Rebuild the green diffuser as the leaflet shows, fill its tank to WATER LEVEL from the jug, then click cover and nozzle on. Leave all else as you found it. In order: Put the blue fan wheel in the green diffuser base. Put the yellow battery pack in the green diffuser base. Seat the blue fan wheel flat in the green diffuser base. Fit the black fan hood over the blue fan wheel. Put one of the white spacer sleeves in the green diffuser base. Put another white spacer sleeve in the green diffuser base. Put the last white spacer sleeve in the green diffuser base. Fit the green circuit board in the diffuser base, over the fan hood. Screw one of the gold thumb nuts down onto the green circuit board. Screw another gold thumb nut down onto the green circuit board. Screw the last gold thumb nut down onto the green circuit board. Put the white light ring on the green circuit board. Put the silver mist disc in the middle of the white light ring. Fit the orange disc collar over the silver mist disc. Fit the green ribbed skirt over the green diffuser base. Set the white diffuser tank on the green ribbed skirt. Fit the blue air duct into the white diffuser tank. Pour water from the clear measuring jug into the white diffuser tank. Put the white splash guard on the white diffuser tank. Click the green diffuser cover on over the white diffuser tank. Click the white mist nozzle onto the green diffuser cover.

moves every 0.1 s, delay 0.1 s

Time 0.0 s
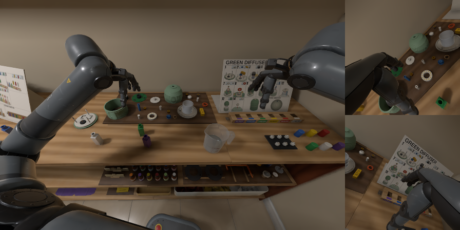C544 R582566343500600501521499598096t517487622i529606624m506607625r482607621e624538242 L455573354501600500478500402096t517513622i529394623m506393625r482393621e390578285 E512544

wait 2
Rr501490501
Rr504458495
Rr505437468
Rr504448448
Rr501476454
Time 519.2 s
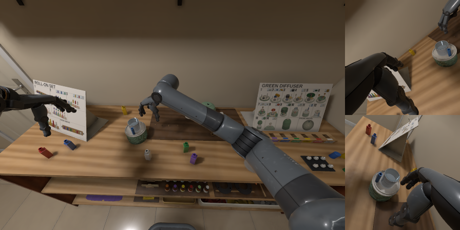C543 R463607362499600495410501544080t517498623i528595625m506595625r487540567e557579303 L396578326500600500497500400096t517513622i529394623m506393625r482393621e381590237 E502543

R451499502504487500500
R461499501504489500500
R474500501503493500500
R488500500
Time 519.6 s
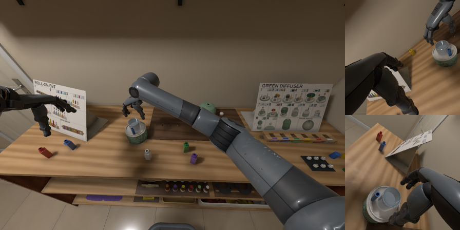C543 R447607363501600500404501529080t517498623i528595625m506595625r487540567e540572304 L396578326500600500497500400096t517513622i529394623m506393625r482393621e381590237 E502543

hold
hold
hold
R498506497t500501500
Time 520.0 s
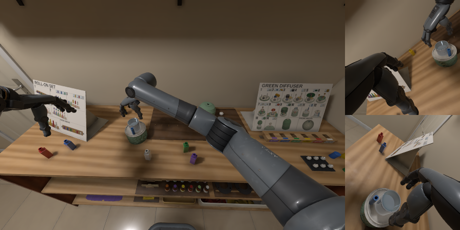C543 R446607363500600500404500529080t517498623i528595625m506595625r487540567e539572304 L396578326500600500497500400096t517513622i529394623m506393625r482393621e380590237 E502543

R497514495t500506501i500498500m500498500r500500499
R498520495t500502500i500499500r500501500
R499523496t500505500i500499500m500498500r500500499
R500522498t500510501i500495501m500495500r500500498
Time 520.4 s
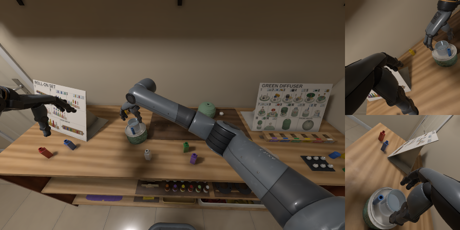C543 R445613361500600500404500529076t517502624i528594625m506593625r487541566e540575303 L396578326500600500497500400096t517513622i529394623m506393625r482393621e381590237 E502543

R501519499t500498500i500499500m500499500r500500501
R500511500m500501500r500500501
R500503500
hold
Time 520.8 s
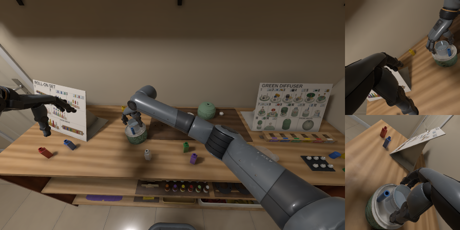C543 R445620361500600500404500529074t517502624i528592625m506592625r487540566e539579301 L396578326500600500497500400096t517513622i529394623m506393625r482393621e381590237 E502543

hold
Rt500502500i500498500m500497500
Rt500504500i500496500m500495500
Rm500495500
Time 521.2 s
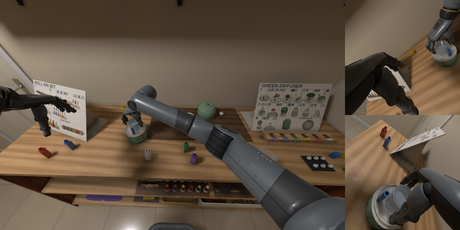C543 R445620361500600500404500529074t517501624i528592625m506592625r487540566e539579301 L396578326500600500497500400096t517513622i529394623m506393625r482393621e381590237 E502543

Rt500504500i500496500m500495500
Rt500504500i500496500m500495500
Rt500504500i500496500m500495500
Rt500504500i500496500m500495500
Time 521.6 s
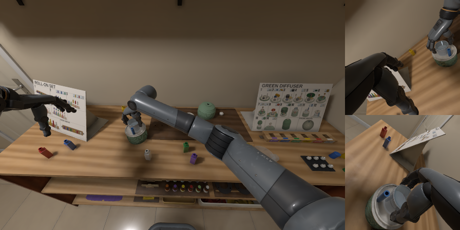C543 R445620361500600500404500529062t517507624i527586625m506584625r487540566e539579301 L396578326500600500497500400096t517513622i529394623m506393625r482393621e381590237 E502543

Rt500504500i500496500m500495500
Ri500496500m500499500
Rt500499500i500495500
Rt500501500i500500499m500499500
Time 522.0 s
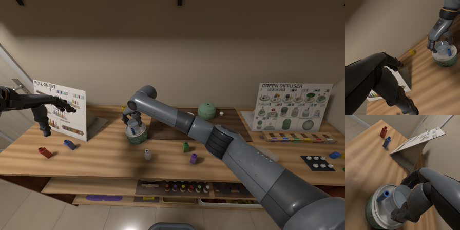C543 R445620361500600500404500529058t517508624i527582625m506583625r487540566e539579301 L396578326500600500497500400096t517513622i529394623m506393625r482393621e381590237 E502543

Rt500505500i500499500m500496499r500500499
Rt500509500i500498500m500495499r500500497
Ri500497500
Ri500496500r500500497
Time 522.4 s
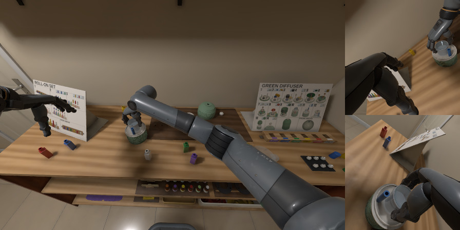C543 R445620361500600500404500529056t517509624i527582625m506582625r487540564e539579301 L396578326500600500497500400096t517513622i529394623m506393625r482393621e381590237 E502543

Rm500495500r500500497
Rm500495499
Rr500500497
hold
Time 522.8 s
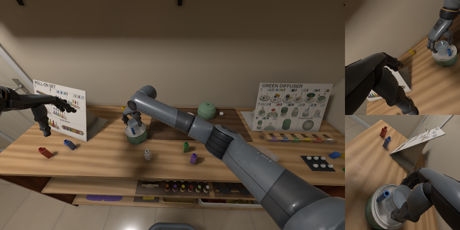C543 R445620361500600500404500529056t517509624i527582625m506581625r487540561e539579301 L396578326500600500497500400096t517513622i529394623m506393625r482393621e381590237 E502543

Rt501511499i500495500m500494499r500501497
Rt501519498i499492499m500491498
Rt502525497i499489499m500488498
Rr500501499
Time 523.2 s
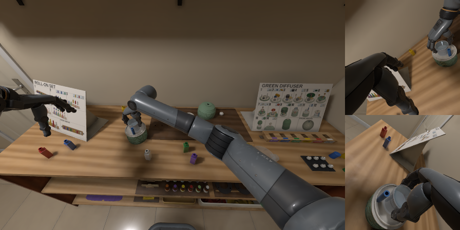C543 R445620361500600500404500529055t517510624i527582625m506581625r487541558e539579301 L396578326500600500497500400096t517513622i529394623m506393625r482393621e381590237 E502543

Rt502525496i499487498m500486497r500501499
R500499500r500501499
R500498500
R500497500
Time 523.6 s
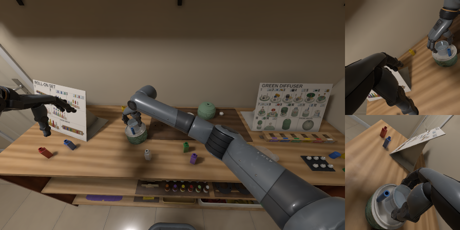C543 R445620361500600500404500529054t517510624i527581624m506581625r486543557e539579301 L396578326500600500497500400096t517513622i529394623m506393625r482393621e381590237 E502543

hold
R500496499
R500495499
R500495500
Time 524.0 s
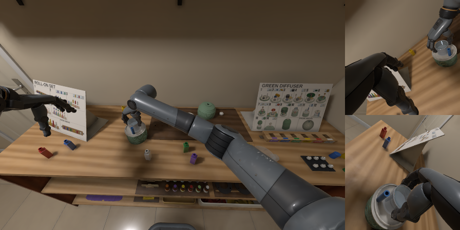C543 R445619361500600500404500529054t517510624i527581624m506581625r486543557e539578301 L396578326500600500497500400096t517513622i529394623m506393625r482393621e381590237 E502543

R501496500
R501496500
R500495500
R500495499
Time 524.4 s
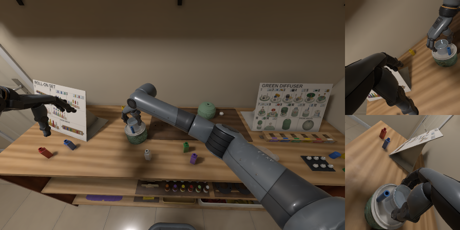C543 R445617361500600500404500529054t517510624i527581624m506581625r486543557e539578301 L396578326500600500497500400096t517513622i529394623m506393625r482393621e381590237 E502543

R500497499
R500498500
R500497500
hold
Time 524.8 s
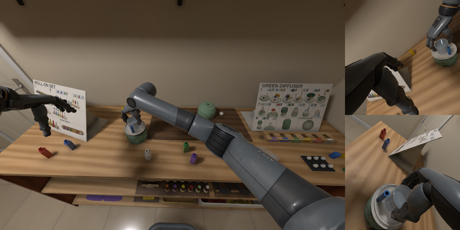C543 R445616361500600500404500529054t517510624i527581624m506581625r486543557e539577302 L396578326500600500497500400096t517513622i529394623m506393625r482393621e381590237 E502543

hold
hold
hold
hold
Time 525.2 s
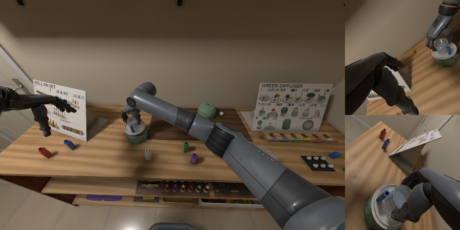C543 R445616361500600500404500529054t517510624i527581624m506581625r486543557e539577302 L396578326500600500497500400096t517513622i529394623m506393625r482393621e381590237 E502543

hold
R501499500
R502499500
R503498501
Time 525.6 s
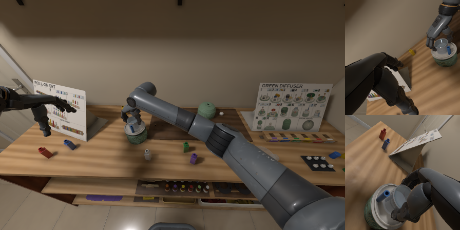C543 R445616361500600500404500529054t517510624i527581624m506581625r486543557e540577302 L396578326500600500497500400096t517513622i529394623m506393625r482393621e381590237 E502543

R504498501
R506498501
R507498502
R509497503
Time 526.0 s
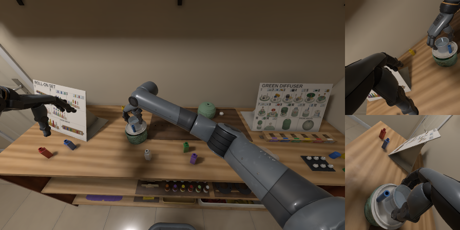C543 R447616361500600500404500529054t517510624i527581624m506581625r486543557e541578302 L396578326500600500497500400096t517513622i529394623m506393625r482393621e381590237 E502543

R511496503
R514496504499501500500
R516497504
R518496505500501500500
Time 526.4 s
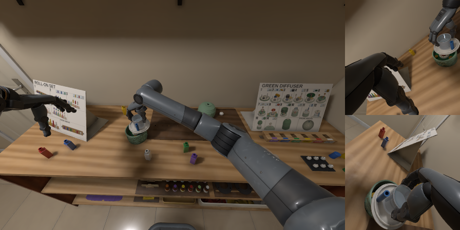C543 R453614363500600500405500530054t517510624i527581624m506581625r486543557e546578302 L396578326500600500497500400096t517513622i529394623m506393625r482393621e381590237 E502543

R519495505500502500500
R521495505e518499501
R523495505500501500500
R525495506500501500500
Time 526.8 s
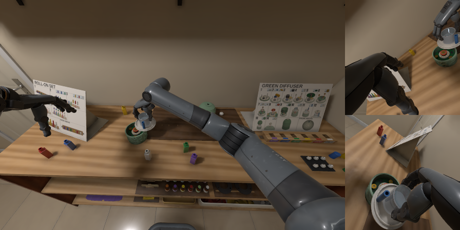C543 R463613366500600500405500532054t517510624i527581624m506581625r486543557e554579303 L396578326500600500497500400096t517513622i529394623m506393625r482393621e381591237 E502543

R526494505500501500500
R528494505500502500500
R529495504
R530494504500502499500
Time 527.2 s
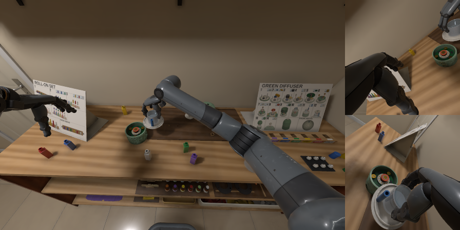C543 R475610368500600500406500534054t517510624i527581624m506581625r486543557e562580302 L396578326500600500497500400096t517513622i529394623m506393625r482393621e381591236 E502543

R531494504
R532494503499502500500
R532495501499502500500
R533495500500502500500
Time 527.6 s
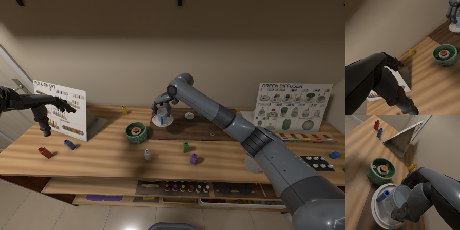C543 R487609369500600500407500537054t517510624i527581624m506581625r486543557e570580300 L396578326500600500497500400096t517513622i529394623m506393625r482393621e381591236 E502543

R533496500500502500500
R533496499500502500500
R531496498500502500500
R531496498
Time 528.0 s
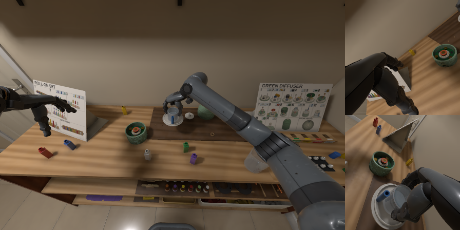C543 R503607369500600501408500540054t517510624i527581624m506581625r486543557e582582295 L396578326500600500497500400096t517513622i529394623m506393625r482393621e381591236 E502543

R530496497499502499500
R529497496
R529497496500502500500
R527498495500502500500e520498488
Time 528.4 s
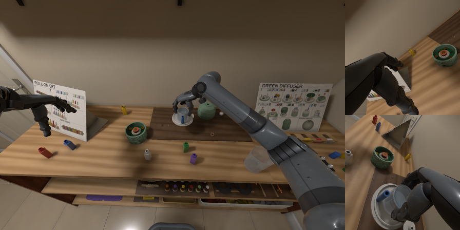C543 R515606368500600500409500542054t517510624i527581624m506581625r486543557e588582292 L396578326500600500497500400096t517513622i529394623m506393625r482393621e381591236 E502543

R526498494
R525499494499502500500
R523499494
R521499494500501500500
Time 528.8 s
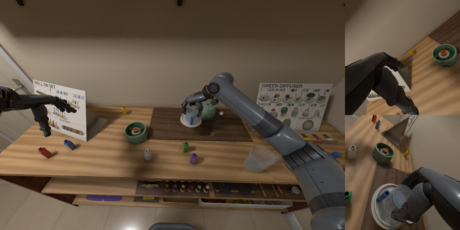C543 R528605365500600500411500545054t517510624i527581624m506581625r486543557e598582285 L396578326500600500497500400096t517513622i529394623m506393625r482393621e381591237 E502543

R519499494500501500500
R518499494
R517499494500501499500
R514499495500502500500
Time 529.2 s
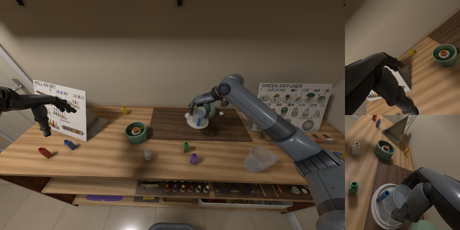C543 R535605363500600500411500546054t517510624i527581624m506581625r486543557e602582282 L396578326500600500497500400096t517513622i529394623m506393625r482393621e381591237 E502543

R512499495
R510499495
R510499496
R508499497499501499500
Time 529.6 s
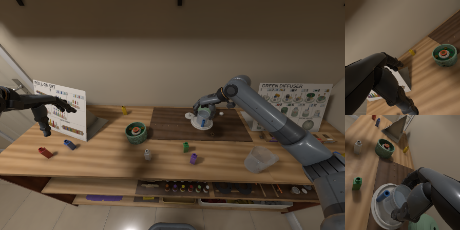C543 R541605361500600500412500548054t517510624i527581624m506581625r486543557e606582277 L396578326500600500497500400096t517513622i529394623m506393625r482393621e381591237 E502543

R506499498
R504499498
R503499498
R502499499
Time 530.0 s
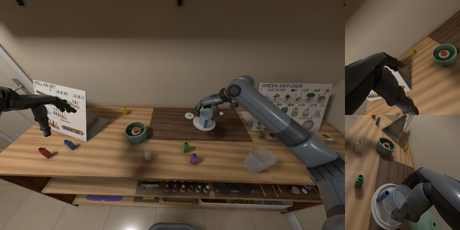C543 R543605360501600499412501548054t517510624i527581624m506581625r486543557e607581276 L396578326500600500497500400096t517513622i529394623m506393625r482393621e381591236 E502543

R501499499t503525496i499488499
hold
hold
hold
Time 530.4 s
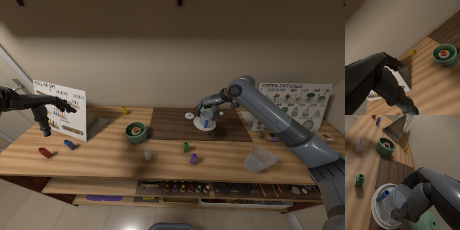C543 R543605360501600499412501548054t518510624i527581625m506581625r486543557e607581276 L396578326500600500497500400096t517513622i529394623m506393625r482393621e381591236 E502543

hold
R500500500501500501500
hold
R501499499500500500500
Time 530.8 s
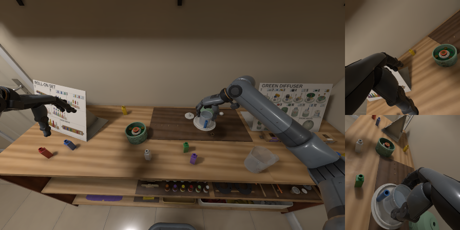C543 R543606360500600500412500548054t518510624i527581625m506581625r486543557e607582275 L396578326500600500497500400096t517513622i529394623m506393625r482393621e381591237 E502543

hold
hold
hold
hold
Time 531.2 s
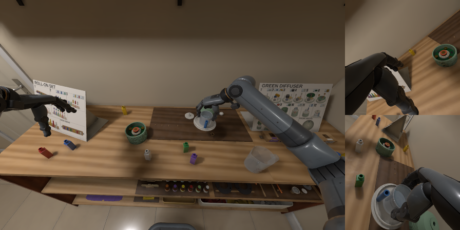C543 R543605360500600500412500548054t518510624i527581625m506581625r486543557e608582275 L396578326500600500497500400096t517513622i529394623m506393625r482393621e381591237 E502543

hold
hold
hold
R502499499
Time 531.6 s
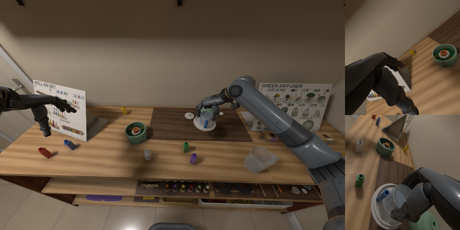C543 R543605360500600500412500548054t518510624i527581625m506581625r486543557e608582275 L396578326500600500497500400096t517513622i529394623m506393625r482393621e381591237 E502543

R503499498t501525496
R504499498500501500500
R506499497
R508499496
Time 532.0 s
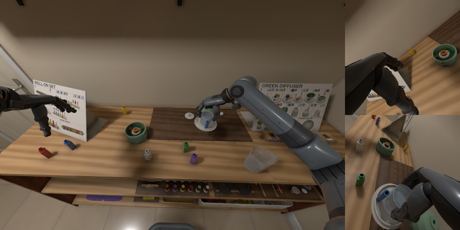C543 R545605359500600500413500549054t518510624i527581625m506581625r486543557e608582275 L396578326500600500497500400096t517513622i529394623m506393625r482393621e381591236 E502543

R508499496
R509499495500501500500
R511499494
R513499493500501500500
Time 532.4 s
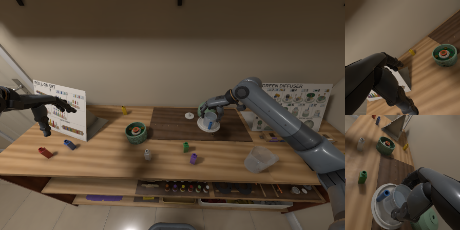C543 R549605357500600500413500550054t518510624i527581625m506581625r486543557e611581271 L396578326500600500497500400096t517513622i529394623m506393625r482393621e381591236 E502543

R514499492500501500500
R515499492500501500500
R515499491499501500500
R516499490499502500500
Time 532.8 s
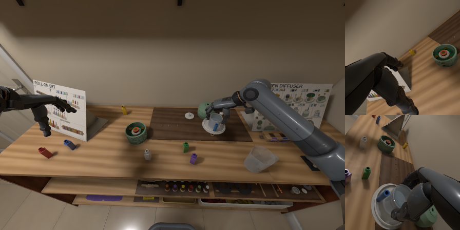C543 R555605354500600500414500551054t518510624i527581625m506581625r486543557e614581267 L396578326500600500497500400096t517513622i529394623m506393625r482393621e381591237 E502543

R517499489
R518499488500502499500
R519499487
R519499486500502500500t500525496
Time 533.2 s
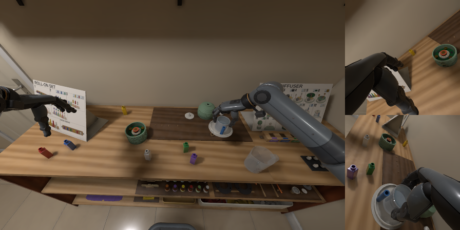C543 R564605348501600500416500554054t518510624i527581625m506581625r486543557e619579258 L396578326500600500497500400096t517513622i529394623m506393625r482393621e381591237 E502543

R518499485
R518499484500502500500
R519499483
R518499483499502500500
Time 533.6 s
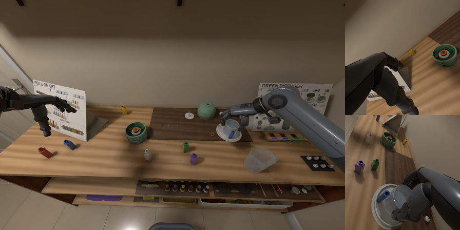C543 R572605341500600500417500556054t516510623i527581625m506581625r486543557e623576248 L396578326500600500497500400096t517513622i529394623m506393625r482393621e381591237 E502543

R517499483499502500500
R517500483500502500500
R516500482500502500500
R515499482e504493478
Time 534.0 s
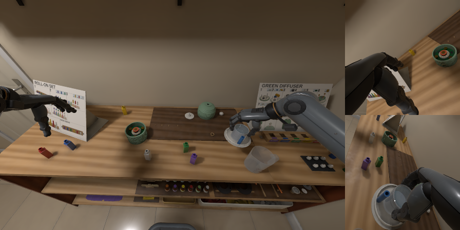C543 R580605333500600501419499559054t516510623i527581625m506581625r486543557e625575237 L396578326500600500497500400096t517513622i529394623m506393625r482393621e381591236 E502543

R514499482499502499500e502496480
R513499482e500501480
R513499482499502500500t503525497e499503480
R512499483e499503480
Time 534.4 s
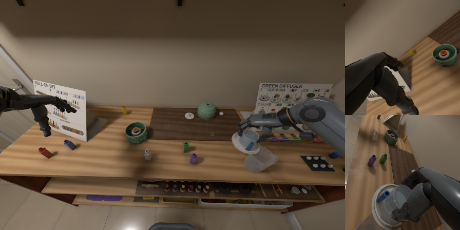C543 R585605326500600500421500561054t516510623i527581625m506581625r486543557e625574230 L396578326500600500497500400096t517513622i529394623m506393625r482393621e381591237 E502543

R511500484500501500500e498503481
R509500484500502500500
R508499485
R507499486499501500500
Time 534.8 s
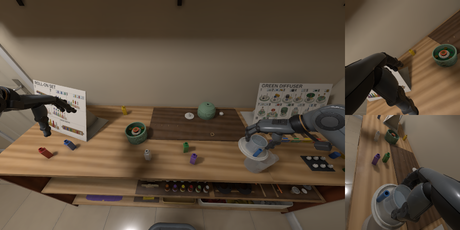C543 R590605319500600500423500563054t517510624i527581625m506581625r486543557e624576221 L396578326500600500497500400096t517513622i529394623m506393625r482393621e381591237 E502543

R507499486499501500500
R506499487500502500500
R505499489
R504499490
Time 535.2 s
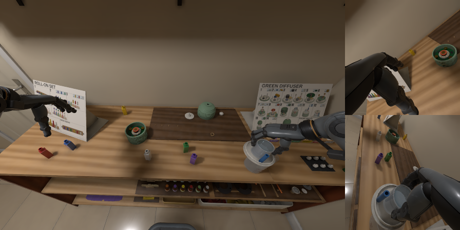C543 R593605313500600500424500565054t517510624i527581625m506581625r486543557e622579215 L396578326500600500497500400096t517513622i529394623m506393625r482393621e381591236 E502543

R504499491499501500500
R503500492
R502500493
R502499494
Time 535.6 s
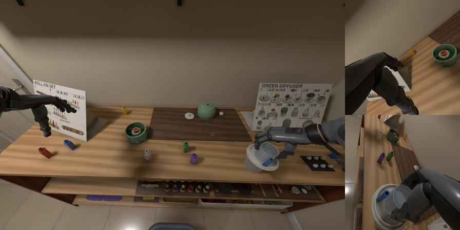C543 R595605309500600500425500566054t517510624i527581625m506581625r486543557e620580210 L396578326500600500497500400096t517513622i529394623m506393625r482393621e381591236 E502543

R502499495
R501499497500501500500
R501499498
hold
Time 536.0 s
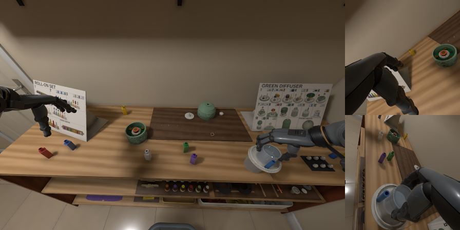C543 R596605308500600500425500566054t517510624i527581625m506581625r486543557e620581209 L396578326500600500497500400096t517513622i529394623m506393625r482393621e381591237 E502543

R500499499
hold
R500500499
hold
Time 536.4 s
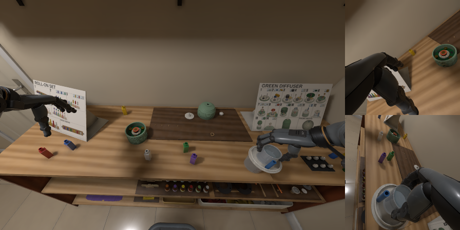C543 R596605307500600500425500566054t517510624i527581625m506581625r486543557e619581208 L396578326500600500497500400096t517513622i529394623m506393625r482393621e381591236 E502543

hold
hold
hold
hold
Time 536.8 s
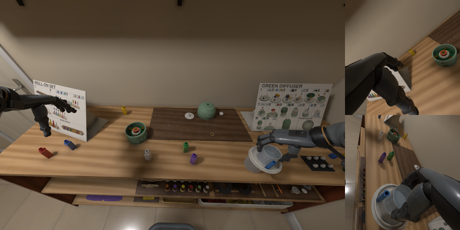C543 R596605307500600500425500566054t517510624i527581625m506581625r486543557e619581208 L396578326500600500497500400096t517513622i529394623m506393625r482393621e381591236 E502543

hold
hold
hold
R500497500493500506500
